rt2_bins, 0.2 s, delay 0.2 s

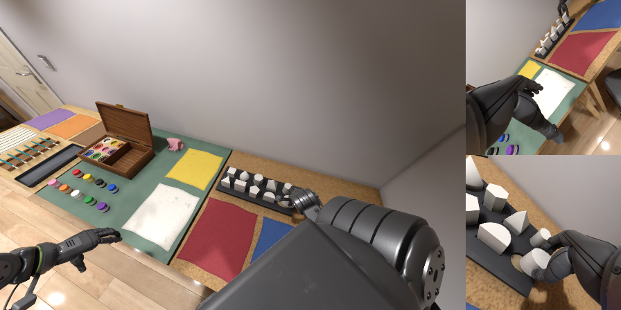R 257 -445 848, 0 -1 -100, 59 -81 1, 26, tips 12 18 105, 20 58 105, 5 57 105, -9 36 47, -18 35 43. L 422 222 962, 0 0 -100, -34 94 0, 81, tips 13 10 103, 18 -89 104, 3 -90 105, -11 -90 102, -24 -88 86. Base. Camera 119 -44 1496, 58 -38 -72, -55 -84 0

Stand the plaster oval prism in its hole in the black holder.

0 128 128 127 128 128 128 218 128 128 128 128 128 128 128 128 128 128 128 128 128 128 128 128 128 128 128 128 128 0 128 128 128 128 128 128 128 128 128 128 128 128 128 128 128 128 128 128
